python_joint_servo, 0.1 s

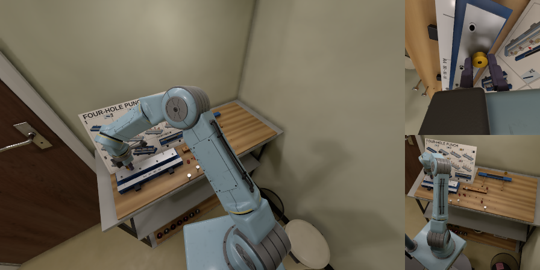R joints -24 44 38 92 -48 64 -84, 430 411 85, 0 1 -100, 66 75 0, 25. Torso joints 472. Head -12 45. Camera 19 168 642, 69 -14 -71, -20 -98 0
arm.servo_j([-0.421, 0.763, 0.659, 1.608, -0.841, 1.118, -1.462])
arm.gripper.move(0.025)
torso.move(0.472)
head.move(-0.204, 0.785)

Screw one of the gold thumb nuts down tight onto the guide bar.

arm.servo_j([-0.487, 0.746, 0.563, 1.593, -0.750, 1.101, -1.054])
arm.gripper.move(0.000)
head.move(-0.202, 0.786)
